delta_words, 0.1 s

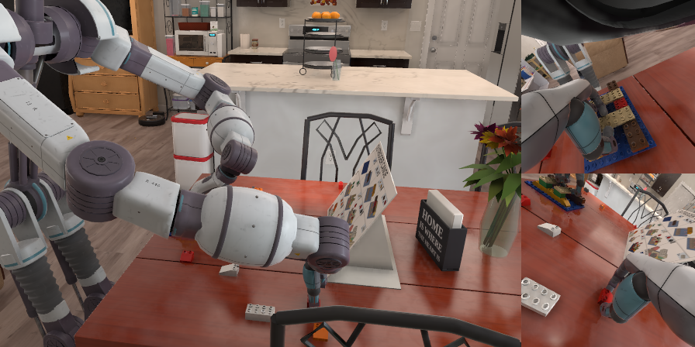R 133 656 862, 0 100 0, 16 0 99, 13, tips 21 35 153, 24 81 155, 9 56 79. L -155 632 1254, 7 98 16, 99 -5 -13, 14, tips 24 -34 133, 26 -81 135, 9 -56 79. Base. Camera 1452, 0 36 93, 100 -1 0

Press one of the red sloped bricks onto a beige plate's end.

R down 1 close 13t502523493i503477493m500500500 L up 13 ccw 1 open 6t501506500i500495499m500501501 B500500500
